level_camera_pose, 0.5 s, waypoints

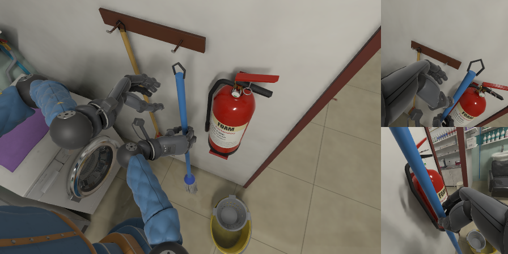R -38 692 340, 21 62 76, 97 0 -26, 13, tips 17 32 123, 25 62 125, 6 61 124, -13 56 121. L -99 472 329, 77 60 22, 27 0 -96, 45, tips 17 -16 124, 26 -78 125, 6 -78 124, -15 -78 121. Camera 1944, -2 89 45, 100 2 0
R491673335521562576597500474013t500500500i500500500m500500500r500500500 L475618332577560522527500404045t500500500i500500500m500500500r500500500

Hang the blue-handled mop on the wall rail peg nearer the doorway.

R491673335520562576597500474000t509537482i498474487m500488495 L478619333577560522527501404042t500497500i500503500m500502500r500503500
